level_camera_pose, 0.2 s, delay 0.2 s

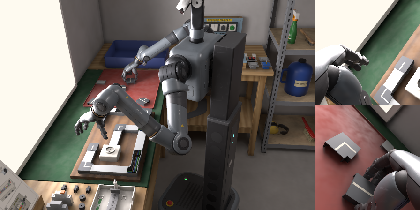R -220 1017 1908, -1 100 0, -100 -1 -10, 42, tips 16 17 124, 26 76 125, 6 76 124, -13 40 66. L -300 815 1067, 0 100 0, 87 0 -49, 96, tips 17 13 122, 29 -106 123, 6 -107 125, -18 -107 121. Base. Camera 1839, -2 54 84, 100 4 0
R445754727499600500400499490042t500500500i500500500m500500500r500500500 L425704517500600500587500451096t500500500i500500500m500500500r500500500 B500500500

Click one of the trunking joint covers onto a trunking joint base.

R445750727499600500401499489026t504534490i499482496m500482495r500500496
